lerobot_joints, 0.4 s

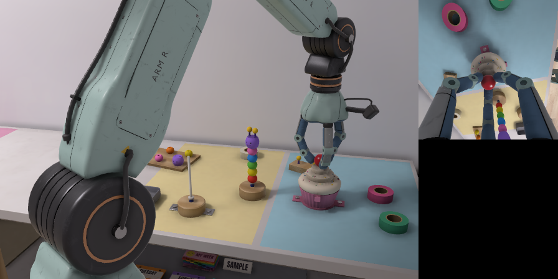R joints 17 17 97 4 55 -169, 458 -141 104, 1 0 -100, -86 51 -1, 23, tips 0 -19 147, 17 10 147, -17 10 147. Torso joints 161. Base. Camera -338 -360 475, 79 49 -37, 51 -86 -4
{"j1.pos": 17.2, "j2.pos": 17.0, "j3.pos": 96.9, "j4.pos": 4.1, "j5.pos": 55.1, "j6.pos": -168.7, "grip.pos": 16, "thumb_x.pos": 0.0, "thumb_y.pos": -19.4, "thumb_z.pos": 146.9, "index_x.pos": 17.2, "index_y.pos": 9.5, "index_z.pos": 146.5, "middle_x.pos": -16.6, "middle_y.pos": 9.6, "middle_z.pos": 146.7, "t1.pos": 161.3, "forward.pos": 0.0, "left.pos": 0.0, "turn_left.pos": 0.0}

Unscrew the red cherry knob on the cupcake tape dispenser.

{"j1.pos": 17.5, "j2.pos": 16.8, "j3.pos": 96.7, "j4.pos": 4.5, "j5.pos": 55.8, "j6.pos": -153.5, "grip.pos": 27, "thumb_x.pos": 0.0, "thumb_y.pos": -26.8, "thumb_z.pos": 146.0, "index_x.pos": 23.0, "index_y.pos": 13.1, "index_z.pos": 146.6, "middle_x.pos": -24.3, "middle_y.pos": 13.6, "middle_z.pos": 146.4, "t1.pos": 161.4, "forward.pos": 0.0, "left.pos": 0.0, "turn_left.pos": 0.0}
